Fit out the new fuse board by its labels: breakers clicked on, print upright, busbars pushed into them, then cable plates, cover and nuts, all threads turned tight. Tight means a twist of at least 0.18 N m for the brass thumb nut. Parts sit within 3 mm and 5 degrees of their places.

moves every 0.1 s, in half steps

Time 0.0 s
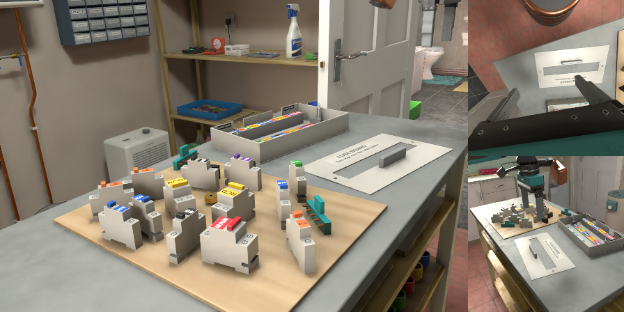C521 R613531489500600500432500427110

R501498498500500500460
R490500490500500500460
R473504478500498500462
R449510460
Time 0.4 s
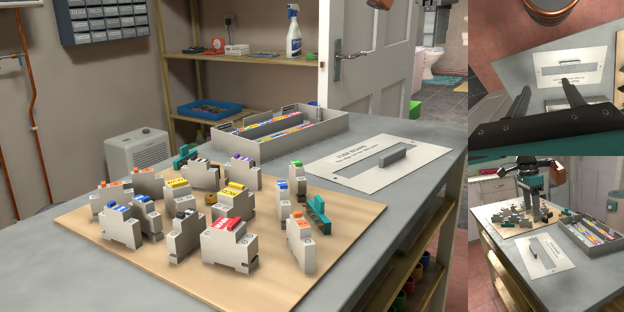C521 R610531487500600500432500427062

R429516444500496500500
R413520430
R404522425500496500500
R401522423501496503500
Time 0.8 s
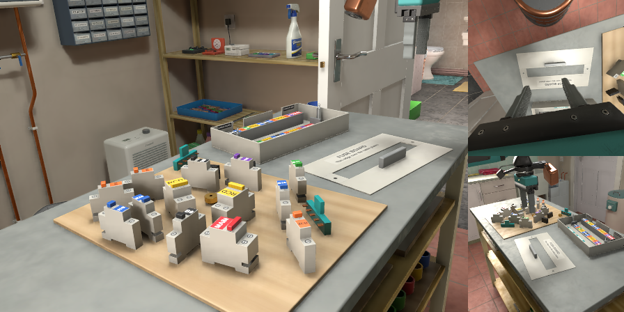C521 R594535475501600500434501425062

R401522423501496503500
R402522422499496502500
R401522423499496502500
R400522425499496502500
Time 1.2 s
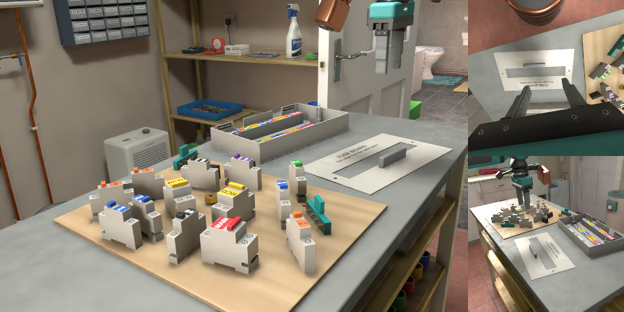C521 R576540462500600500436500423062

R401522423499496502500
R401524423499496502500
R401524423499496502500
R400524425499496502500
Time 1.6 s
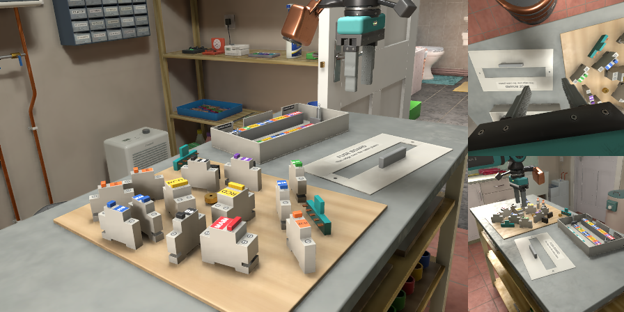C521 R560544450500600500438500422062

R400522425499494502500
R400522425
R401522423499496502500
R403524424500496500500
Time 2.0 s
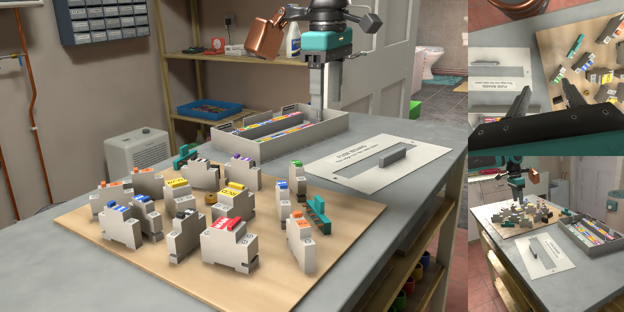C521 R539549435500600500440500420062

R402524426500496500500
R402522426499496502500
R402522426499496502500
R403522424499496502500
